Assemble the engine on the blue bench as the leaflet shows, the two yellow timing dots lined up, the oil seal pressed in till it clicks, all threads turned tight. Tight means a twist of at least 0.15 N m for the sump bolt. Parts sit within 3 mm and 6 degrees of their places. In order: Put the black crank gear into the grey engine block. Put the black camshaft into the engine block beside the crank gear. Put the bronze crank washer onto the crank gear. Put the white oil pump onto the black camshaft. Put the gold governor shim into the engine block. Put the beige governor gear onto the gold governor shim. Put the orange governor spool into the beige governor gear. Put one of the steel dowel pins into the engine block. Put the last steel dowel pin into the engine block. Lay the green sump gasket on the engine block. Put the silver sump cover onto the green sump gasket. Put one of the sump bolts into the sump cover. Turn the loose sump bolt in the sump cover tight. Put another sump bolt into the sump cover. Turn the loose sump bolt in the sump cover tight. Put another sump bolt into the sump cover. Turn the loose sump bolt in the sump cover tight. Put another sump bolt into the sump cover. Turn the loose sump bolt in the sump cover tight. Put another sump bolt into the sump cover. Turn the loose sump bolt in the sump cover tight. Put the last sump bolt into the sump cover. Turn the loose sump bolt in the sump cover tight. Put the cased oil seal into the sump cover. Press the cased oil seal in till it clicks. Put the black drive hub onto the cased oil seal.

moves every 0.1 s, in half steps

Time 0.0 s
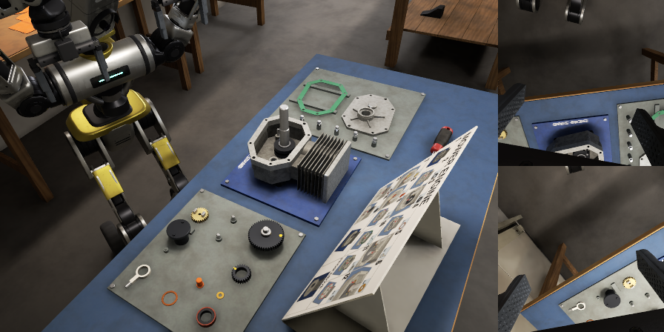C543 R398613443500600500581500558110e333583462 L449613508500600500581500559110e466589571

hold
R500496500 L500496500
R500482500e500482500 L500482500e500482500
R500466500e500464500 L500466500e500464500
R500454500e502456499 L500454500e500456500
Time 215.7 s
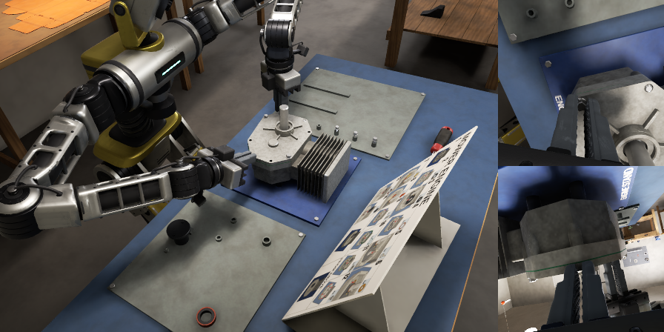C543 R488661434561537570425500566005e389626370 L508659475500600500550500413009e522596545

L500502500500504500500
L500502500500532500500
L500502500500564500500
L501502502500592500500e504512501
L501502502500610500500
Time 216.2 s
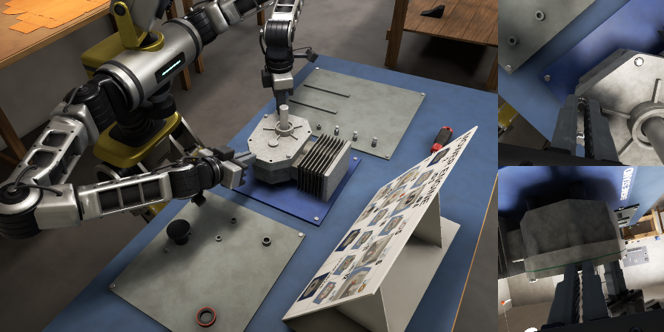C543 R488661434561537570425500566005e388626370 L508659475501600500499500400009e523598545

L501502502500618500500
L499502502500618500500
L499502502500618500500e506516500
L501502502502618501500
L501502502502620501500
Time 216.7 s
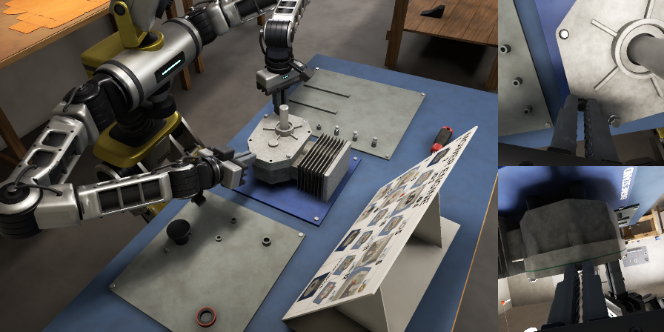C543 R488661434561537570425500566005e389626370 L508660475500600500410500457009e525603545

L501502504502620499500
L501502504500618500500
L501502504500618500500e502512501
L501502504502618499500
L501502504502618499500
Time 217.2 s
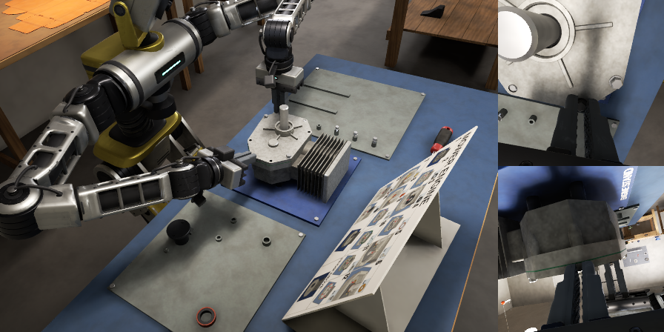C543 R488661434561537570425500566005e389626370 L508660475501600500421501562009e526607545

R504502507 L503502503502618499500
L503502503502618499500
R502502506 L503502503502618499500e503514495
L502502501502620499500
L502502501502620499500e502508499
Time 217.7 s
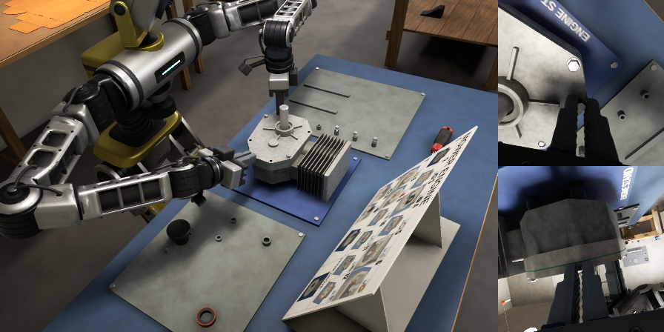C543 R488661434561537570425500566005e389626370 L508660475501600500520500598009e527612544

L502502501502616499500
L502502501502600499500
L502502501500584500500
L502502501500568500500
L502502501500556500500
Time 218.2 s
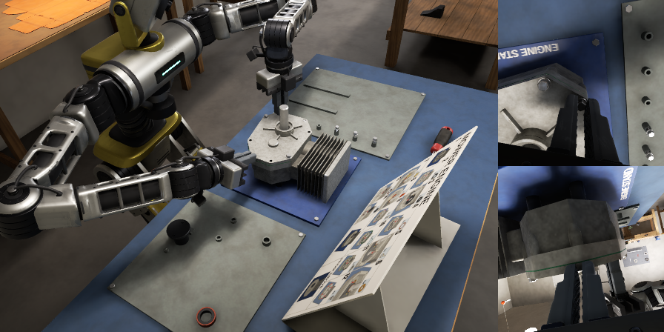C543 R488661434561537569425500566005e389626370 L508660475500600500585500553009e528615544

L502502501502546499500
L502502501502540499500
L502502501500538500500
L502502501500536500500
L502502501500532500500e499498498
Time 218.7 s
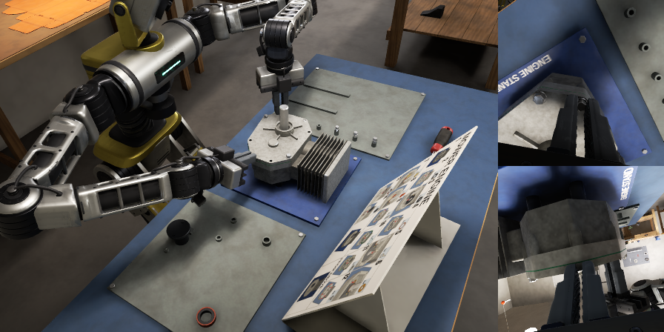C543 R488661434561537570425500566005e389626370 L508660475500600500598500521009e528616543

L502502501500530500500
L502502501500530500500
R503504505 L502502501500528500500
hold
L502502499500506500500
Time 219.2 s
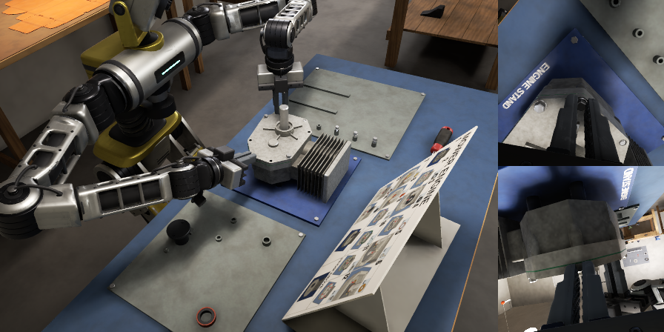C543 R488661434561537570425500566005e389626370 L508660475500600500600500501009e528617544

hold
hold
R502502506 L502502499500500500510
L502502499500500500507
hold
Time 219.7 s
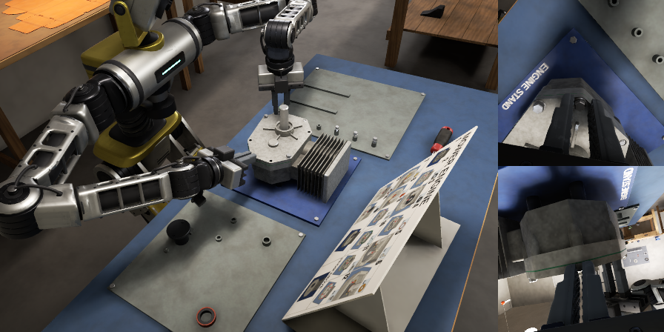C543 R488661434561537570425500566005e389626370 L508660475500600500600500500016e528617543

hold
L501500502500482500500
L501500502500452500500
L500500500499424498500
L500500500499404498500e497482505
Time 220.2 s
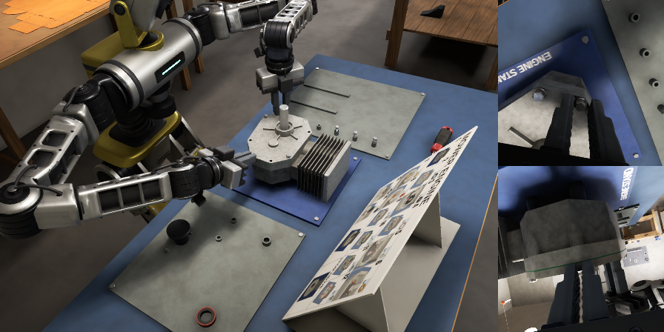C543 R488661434561537570425500566005e389626370 L508660475501600500591499541016e528616543

L500500500500396500500
L501498502498392501500
L500500500498392501500
L500500500500392500500
L500500500500392500500e498486499
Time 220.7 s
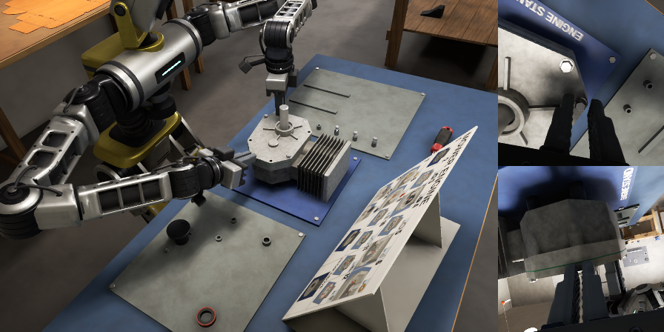C543 R488661434561537570425500566005e388626370 L508660475501600500514499599016e527613544

L502500501498392501500
L502500501498392501500
L500502500500392500500e496482501
L500500500500416500500
L500500500500458500500
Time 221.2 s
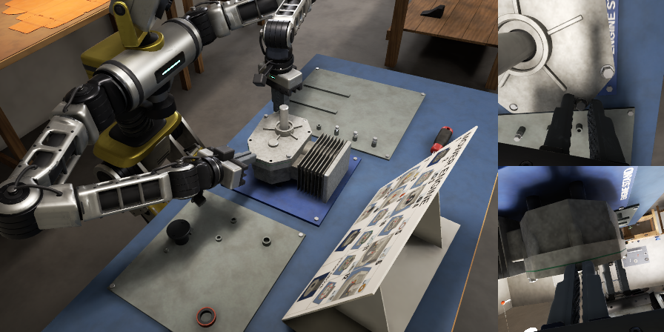C543 R488661434561537570425500566005e389626370 L508660475500600500433500574016e526609544

hold
hold
hold
L501500502500502500484
hold
L501500502500500500500
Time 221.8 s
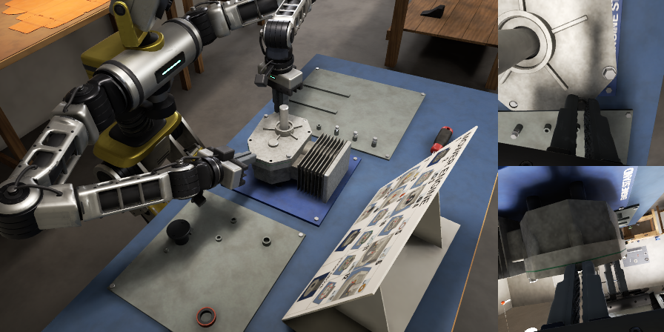C543 R488661434561537570425500566005e389626370 L508660475501600500432500573009e526608544

hold
L501500502500506500500
L501500502500518500500
L501500502500526500500
L501500502500528500500
L500500500500530500500
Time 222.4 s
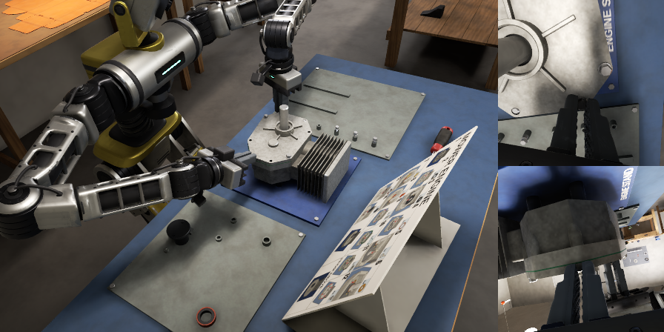C543 R488661434561537570425500566005e389626370 L508660475501600500444500583009e526609545

L500500500500530500500
L500500500501530502500
L501500502501530502500
L501500502500530500500
L500500500500528500500
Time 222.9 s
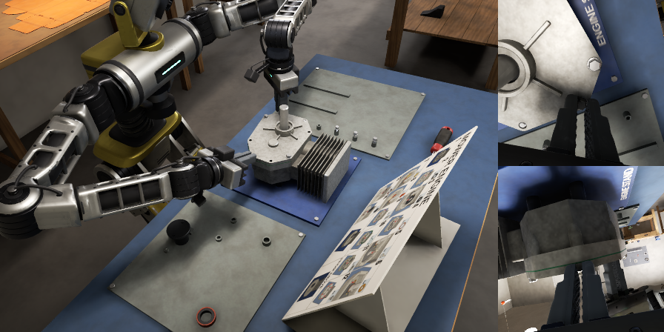C543 R488661434561537570425500566005e389626370 L508660475500600500468500595010e527611544

L498500501500522500500
L499500502500512500500
hold
hold
L501500502500500500514
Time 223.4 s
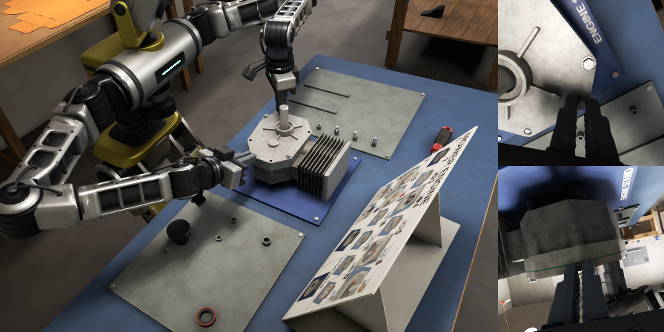C543 R488661434561537570425500566005e388626370 L508660475501600500478500598010e527611544

hold
L500500500
hold
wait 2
L502498499500498500500
L506488500500490500500
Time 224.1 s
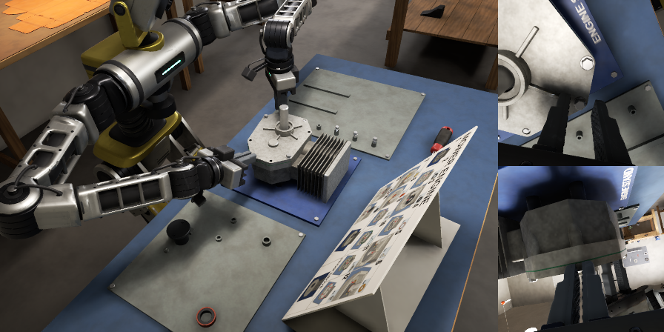C543 R488661434561537570425500566005e388626370 L508660475501600501476500597023e527611544

L513478501500478500500
L528486503498456501500
L541506508500434500500e497492519
L550518509500420500500
L550518507500416500500
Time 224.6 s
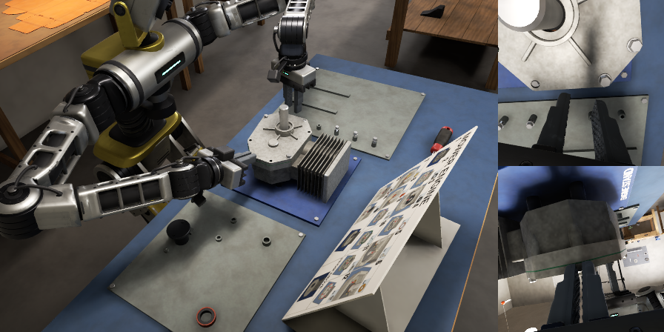C543 R488661434561537570425500566005e388626370 L517659476500600500429500571024e526609547

L550522507500416500500
L550522507500416500500
L550522507500416500500
L550520507500416500500
L550520507499416498500
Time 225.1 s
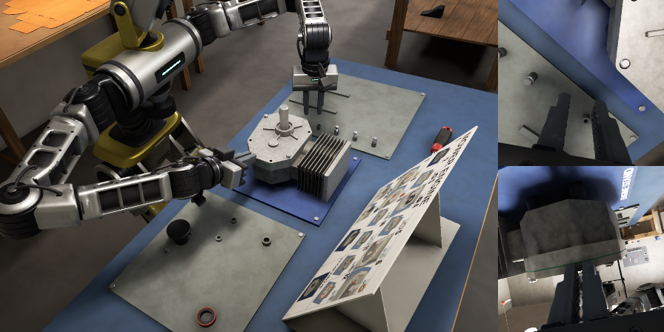C543 R488661434561537570425500566005e388626370 L531665478499600501400499499024e526612550

L550522507499416498500e499498504
L550522507500416500500e500500500
L550520507500416500500
L548522508500420500500
L543522507499426498500
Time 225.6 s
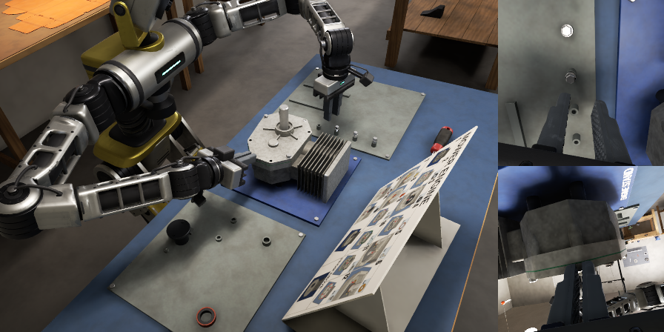C543 R488661434561537570425500566005e388626370 L544671480499600500429499429024e527613550

L531526506499446498500
L518526504500470500500
L509516502500488500500
L502506499
hold
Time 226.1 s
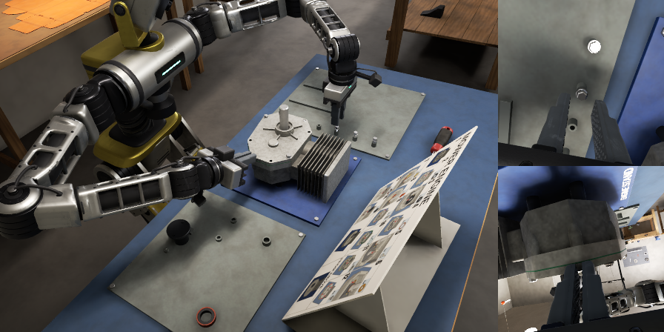C543 R488661434561537570425500566005e388626370 L547675481500600500445500416024e527615550

L500500500500500500500
L502502499
L502512499
L502524499
L500526500
L500520500
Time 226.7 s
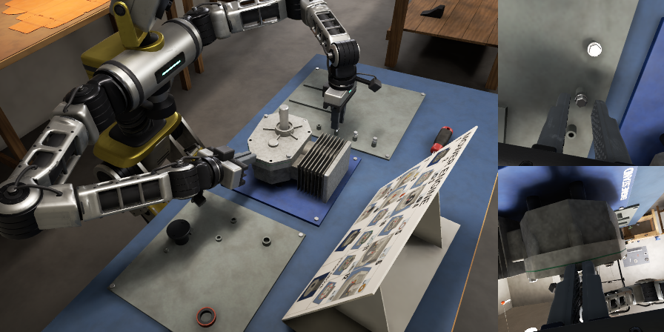C543 R488661434561537570425500566005e388626370 L547679481500600500445500416024e527617549

L500512500
hold
hold
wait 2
L500500500500500500476
hold
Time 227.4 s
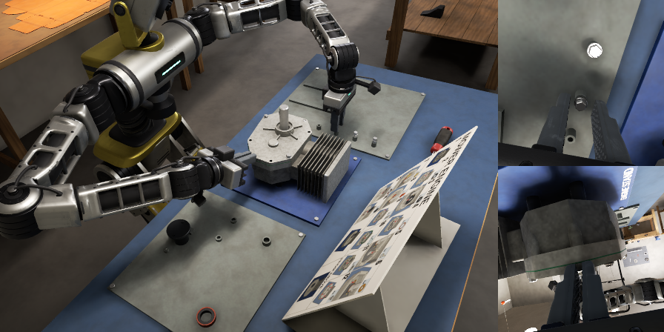C543 R488661434561537570425500566005e388626370 L547680480500600500445500416018e527618549

hold
hold
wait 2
L502490501
L502468501
L499440498500498500500
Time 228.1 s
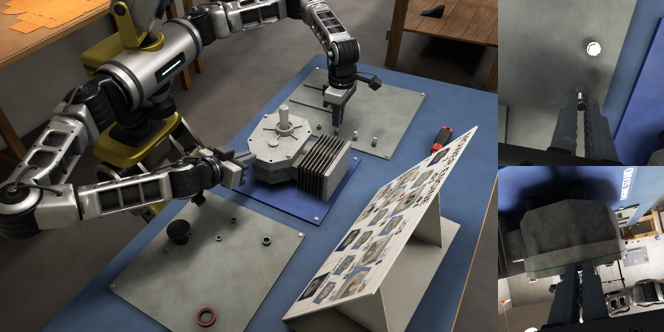C543 R488661434561537570425500566005e388626370 L547676481500600500445500416009e527617549

L497416495500496500500
L483406484500486500500e492452486
L466410466500470500500
L451428447502456499500
L442452437500448500500
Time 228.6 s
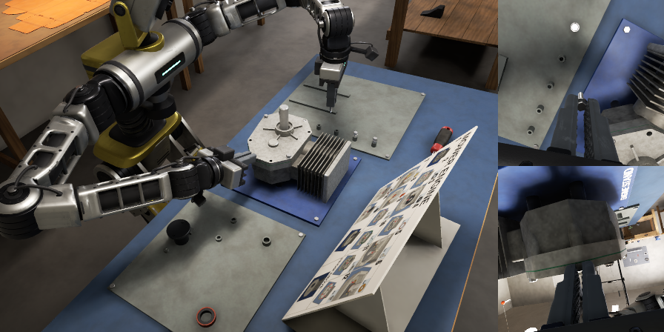C543 R488661434561537570425500566005e388626370 L539653471500600500469500405009e525605543

L436470432500446500500
L434482433501444502500
L434492433501444502500
L436498432500444500500
L436498432500442500500
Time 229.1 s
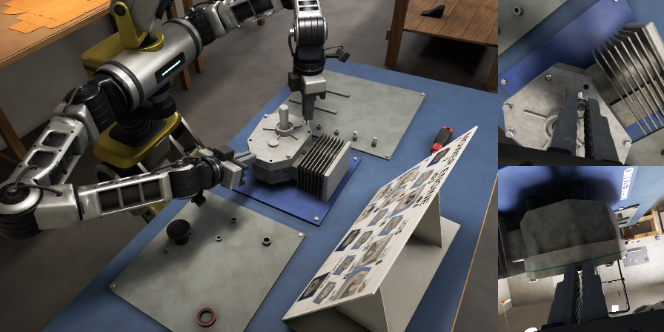C543 R488661434561537570425500566005e388626370 L521650453500600501521501402009e522599526

L436500432498442501500
L436500432498444501500e470480434
L436500432500444500500
L439500435500446500500
L445502440498452501500
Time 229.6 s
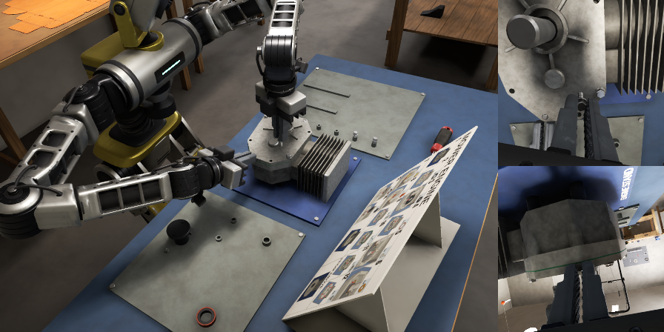C543 R488661434561537570425500566005e389626370 L504650434500600501567501425009e513595507

L457506454498462501500
R502502508 L471516470500474500500
L483518484500484500500
L494512493
R502502506
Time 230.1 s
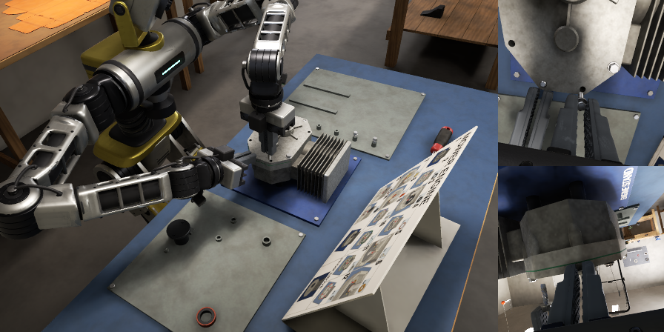C543 R488661434561537569425500566005e389626370 L498653428500600500579501438009e508595499

hold
hold
hold
L503506503498500501500
L505514503
L505522503
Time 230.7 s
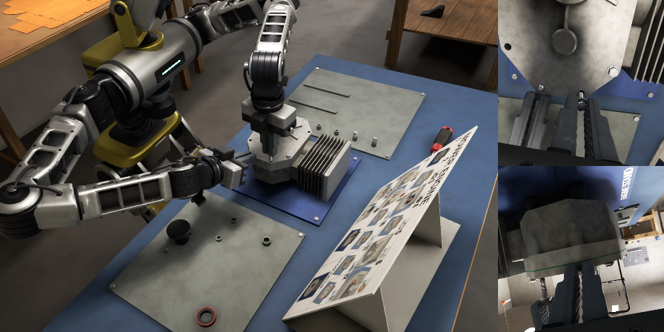C543 R488661434561537569425500566005e389626370 L499655429499600499579500438009e509596500

L501524502
L501522502499500498500
L500516500
L500508500500500500500
hold
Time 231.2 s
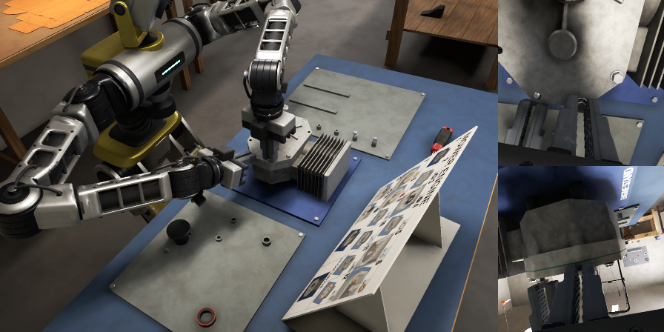C543 R488661434561537569425500566005e389626370 L499659429500600499579500438009e510598500

hold
hold
L502502499500550500500
L502502499500598500500
L502500499500616500500
L502500499500618500500
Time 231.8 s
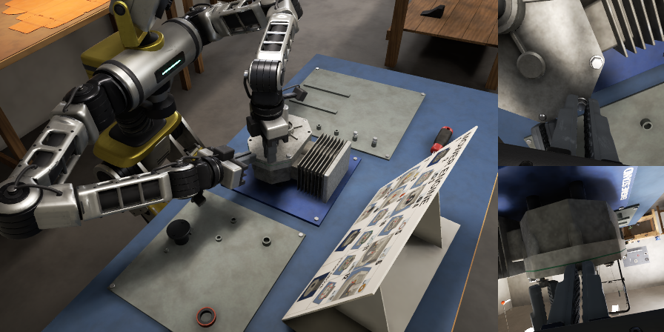C543 R488661434561537569425500566005e389626370 L499659429500600500521500402009e511601500

L502500499500618500500
L502500499500618500500
L502500499498618501500
L502500499498616501500
L502500499499616498500
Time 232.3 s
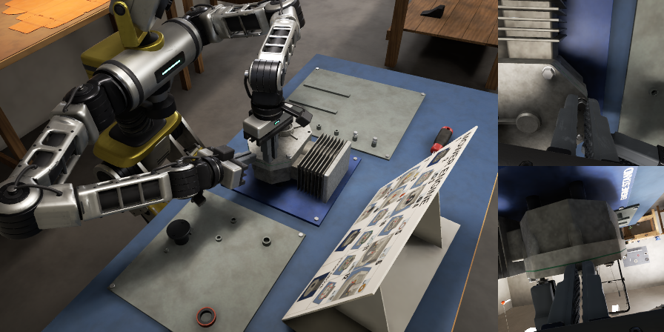C543 R488661434561537569425500566005e389626370 L499659429500600500423500436009e513605500

L502500499498618499500
L502500499498618501500
L502500499500618500500
L502500499499618498500
L502500499500618500500
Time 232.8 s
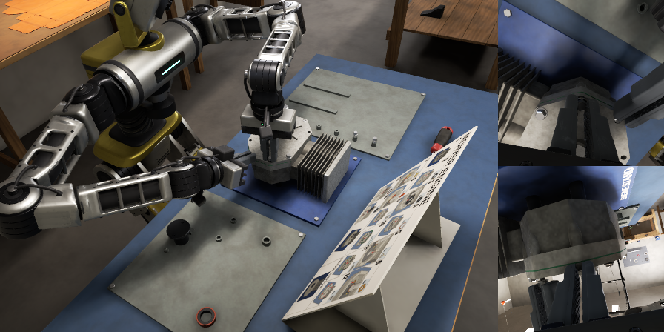C543 R488661434561537569425500566005e389626370 L499659429500600500409500541009e514609499

L502500499500618500500
L502500499498618501500
L502500499498618501500
L502500499499618498500
L502500499499618498500
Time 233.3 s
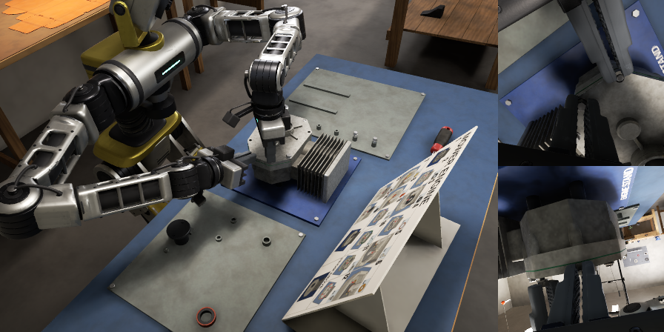C543 R488661434561537569425500566005e389626370 L499659429500600500495500600009e515612499

L502500499500618500500
L502500499500618500500
L502500499498618501500
L502500499498618501500
L502500499499618498500
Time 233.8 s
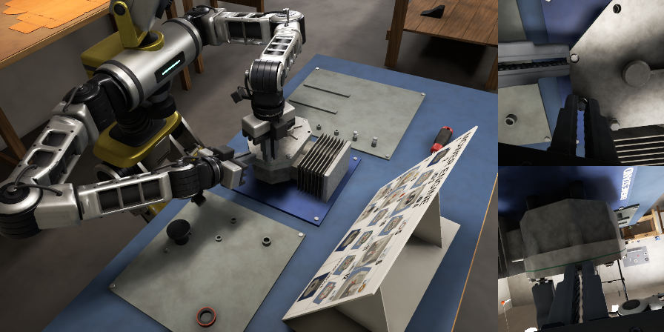C543 R488661434561537569425500566005e389626370 L499659429499600500587501549009e515615499

L502500499499618498500
L502500499498610499500
L502500499500568500500
L502500499500524500500
hold
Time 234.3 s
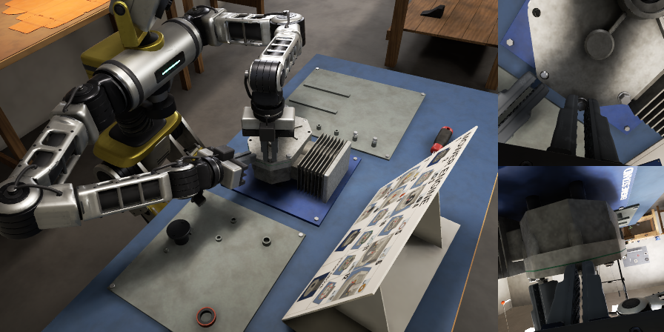C543 R488661434561537569425500566005e389626370 L499659429500600500599500487009e515616498

hold
L502500499500500500510
L502500499500500500507
hold
hold
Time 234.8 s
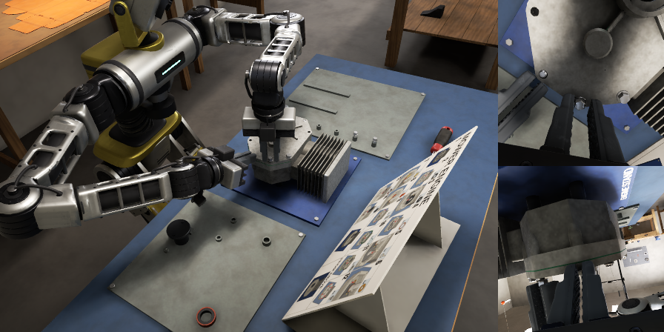C543 R488661434561537570425500566005e389626370 L499659429500600500599500487016e515616498

L501500502500494500500
L501500502500466500500
L501500502500436500500
L500500500500408500500
L500500500500390500500
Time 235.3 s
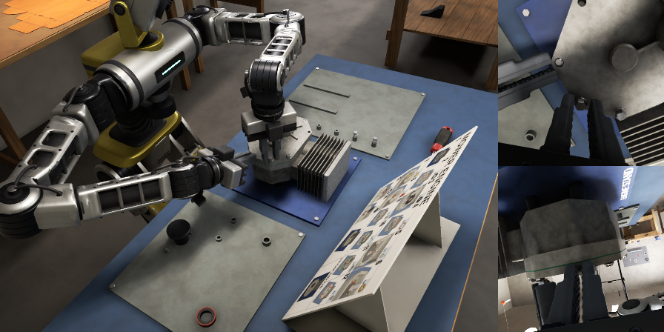C543 R488661434561537570425500566005e389626370 L499659429500600500592500540016e515615498

L500500500500382500500
L500498500500380500500e499486504
L502498499500380500500
L502500501500380500500
L500500500498380501500
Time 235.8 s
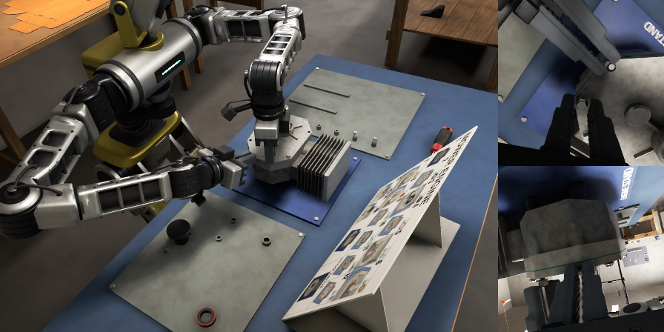C543 R488661434561537570425500566005e389626370 L499659429500600500504500600016e514612499

L501500502498380501500
L501500502501380502500
L500500500501380502500
L500500500500380500500
L500500500500380500500
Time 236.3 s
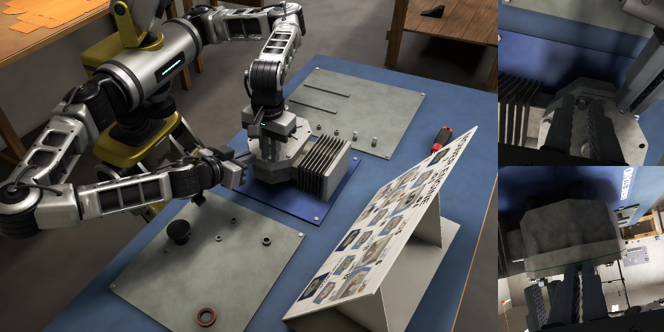C543 R488661434561537570425500566005e389626370 L499659429500600500411500546016e514610499

L500500500500380500500
L500500500500380500500e495480503
L501500502500380500500
L502498501500380500500
L502500499498380501500
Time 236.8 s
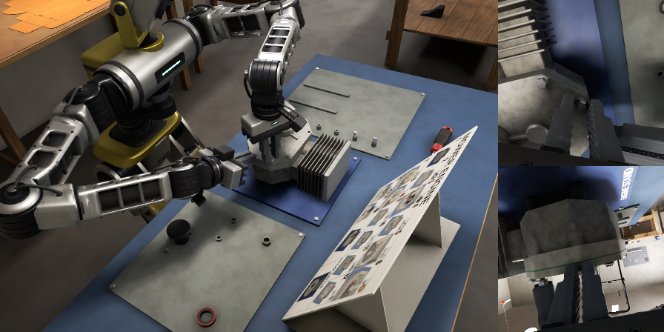C543 R488661434561537570425500566005e388626370 L499659429500600500420500440016e513606500

L500500500500380500500
L501500502501380502500
L500500500501380502500
L502500501500380500500
L500500500500388500500
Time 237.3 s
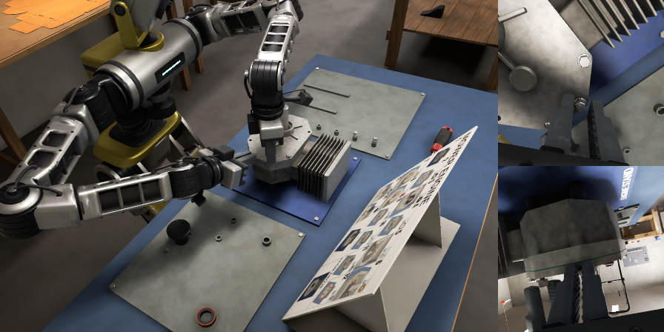C543 R488661434561537570425500566005e388626370 L499659429500600499519499402016e512602500

L500498500500430500500
L500500500500474500500
hold
hold
L502500501500502500484
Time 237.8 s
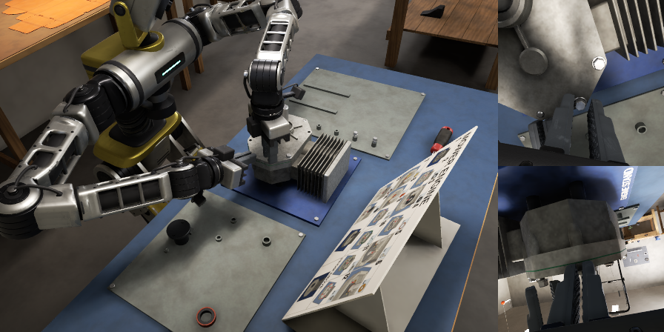C543 R488661434561537570425500566005e388626370 L499659429500600500539500408011e511600500

hold
L502500499
hold
L502500499500504500500
L502500499500532500500
L502500499498564501500
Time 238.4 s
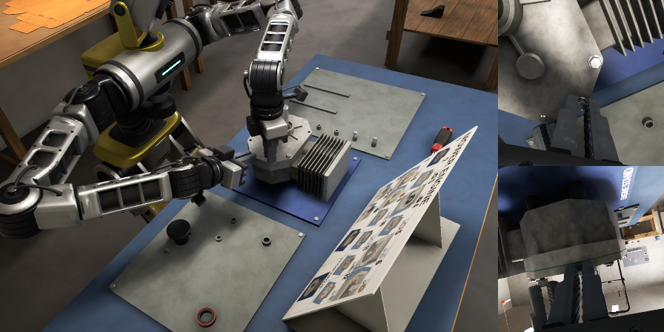C543 R488661434561537569425500566005e388626370 L499659429500600500523500403009e511601500

L502500499498592501500
L502500499500612500500
L502500499499620498500
L502500499498620499500
L502500499500620500500
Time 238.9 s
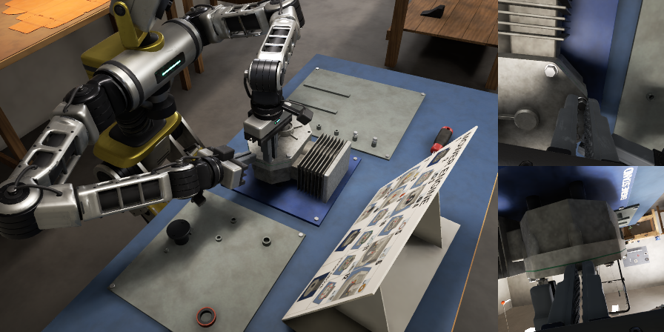C543 R488661434561537569425500566005e388626370 L499659429500600500427500432009e513605500

L502500499500620500500
L502500499498620501500
L502500499498620501500
L502500499500620500500
L502500499499620498500
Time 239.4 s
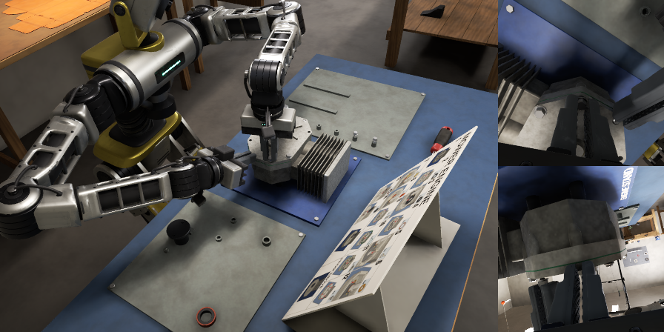C543 R488661434561537569425500566005e388626370 L499659429500600500407500536009e514609499

L502500499498620501500
L502500499498620501500
L502500499499620498500
L502500499499620498500
L502500499500620500500
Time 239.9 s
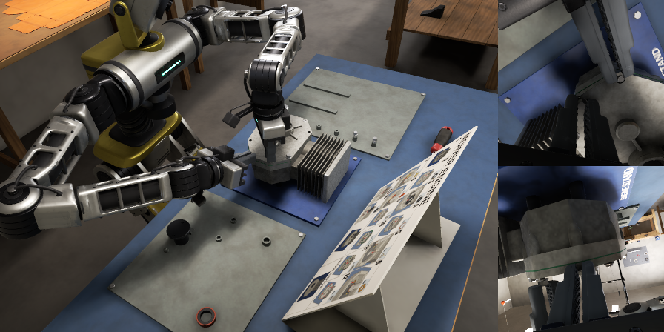C543 R488661434561537569425500566005e388626370 L499659429500600500493500600009e514612499

L502500499500620500500
L502500499498620501500
L502500499498620501500
L502500499499620498500
L502500499499620498500
